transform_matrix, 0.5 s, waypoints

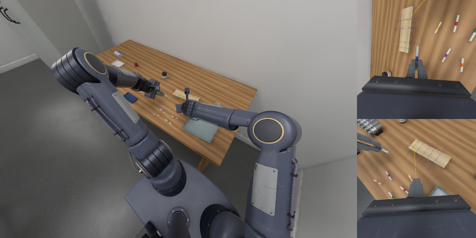R 409 356 111, 41 54 -73, 80 -60 0, 0. L 388 533 120, 60 -9 -79, -79 -23 -57, 6. Camera 25 50 699, 41 37 -83, 67 -74 0
right matrix: 0.437 0.801 0.409 0.409 0.588 -0.599 0.543 0.356 0.680 0.003 -0.733 0.111; gripper: 0.000
left matrix: 0.131 -0.787 0.603 0.388 -0.968 -0.234 -0.095 0.533 0.216 -0.571 -0.792 0.120; gripper: 0.006

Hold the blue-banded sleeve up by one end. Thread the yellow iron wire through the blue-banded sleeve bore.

right matrix: 0.338 0.887 0.315 0.359 0.644 -0.462 0.609 0.353 0.686 -0.003 -0.728 0.111
left matrix: -0.248 -0.724 0.644 0.381 -0.950 0.051 -0.309 0.539 0.190 -0.688 -0.700 0.118
